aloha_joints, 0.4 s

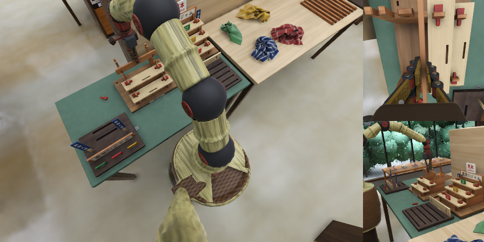R joints 0 30 24 67 0 58 90, 729 2 199, 0 0 -100, -100 -1 0, 9. Torso joints 248. Base. Camera 26 161 911, 29 -21 -93, -57 -82 0
[-0.002, 0.530, 0.424, 1.178, -0.003, 1.005, 1.569, 0.07, 0.248, 0.000, 0.000, 0.000]

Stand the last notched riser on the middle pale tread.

[-0.002, 0.543, 0.433, 1.177, -0.003, 0.984, 1.570, 0.00, 0.248, 0.000, 0.000, 0.000]
